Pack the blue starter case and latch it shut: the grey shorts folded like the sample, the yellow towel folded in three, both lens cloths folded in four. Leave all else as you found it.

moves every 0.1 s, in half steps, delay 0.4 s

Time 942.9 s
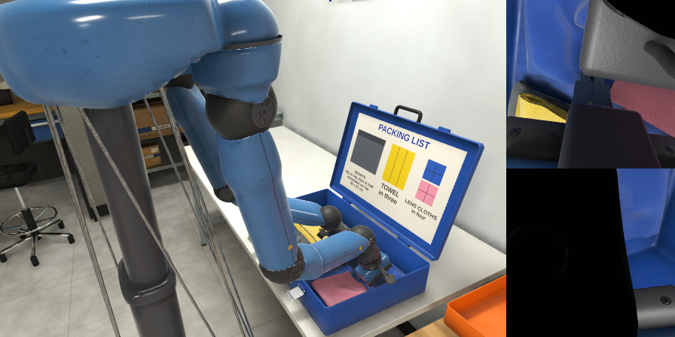C525 R585703455537592510580463547002e505622401 L572701476544590498420538452005e472620485

R486498492 L486492492
R484492491500500500506 L484488491500500500516
R483488490 L483486490
R483484490500500500503 L483484490
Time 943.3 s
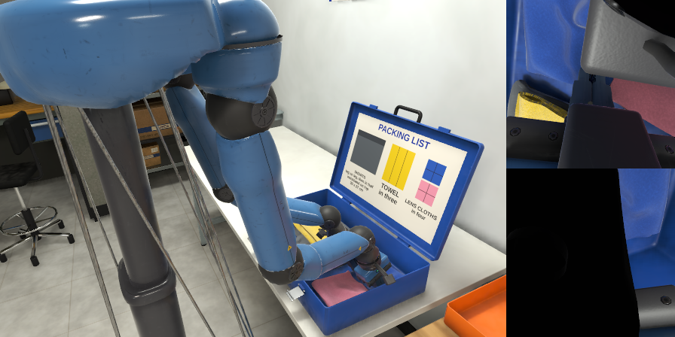C525 R584703455537592510580463547011e505622400 L572701476544590498420538452005e472620485

R484480491 L484482491
R486476492 L488478492
R489470495 L490472493
R491464496 L492466494500500500503
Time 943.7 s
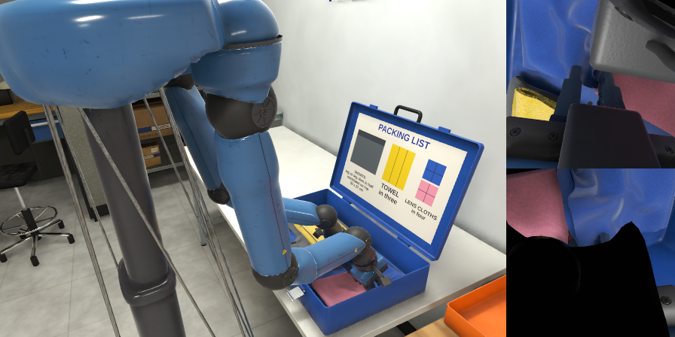C525 R581701452537592510580463547027e500623397 L568698473544590498420538452023e466622485

R495458498 L493462495
R497458497 L495462498
R498464499 L498468499
R498472499 L500476500
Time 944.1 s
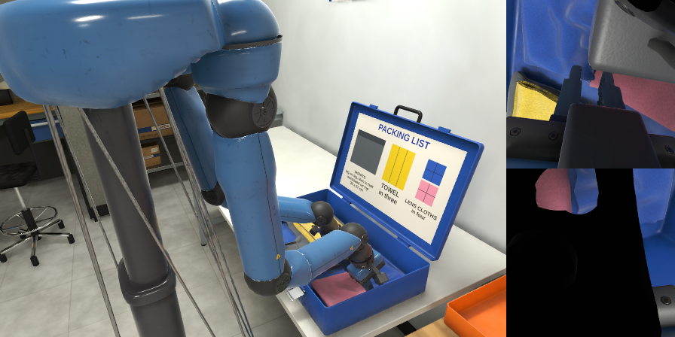C525 R578695451537592510580463547027e497623394 L565692472544590498421538452023e462622485

R500484500 L500488500
hold
hold
hold
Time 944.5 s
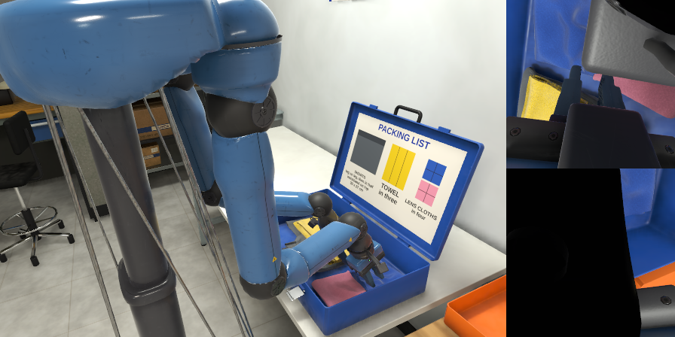C525 R577687450537592510580463547027e495624392 L564686471544590498421538452023e461623485

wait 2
R499490497501500498500 L500490500
R495478496501500498497 L499480502501500498500
R491460491502500496500 L496466505504500495500
R487444490504500495500 L493452506507500494500
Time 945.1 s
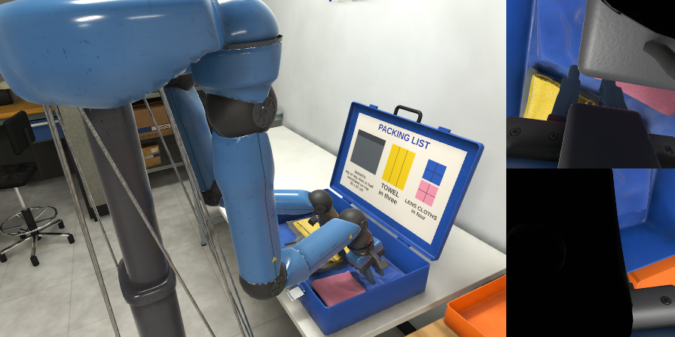C525 R577685450537592510580463547027e495624392 L564684471544590498420538452026e460623485

R482434486504502495500 L494440508508500492500
R479436482505502493500 L497434512509500491500
R478454481505502493496 L495436515509500491500
R477476479505502493493 L496436518509498491500
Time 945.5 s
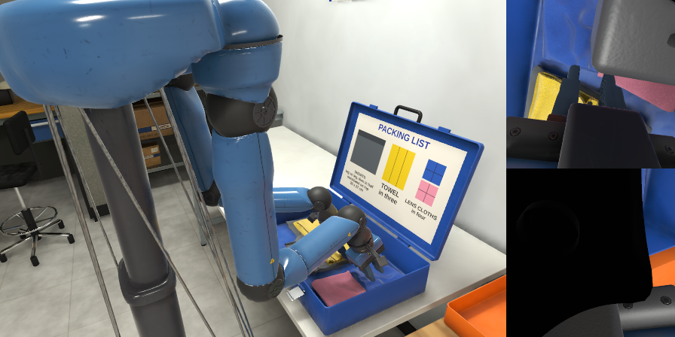C525 R576679449539591511579461547027e492624389 L564678472546589500421540453026e458623486

R475488478506502492500 L502438521511498490500
R473494477507502490497 L503438523512500488500
R469496475509502491500 L506440527512500488500
R468496473509502491500 L509440530512498488500
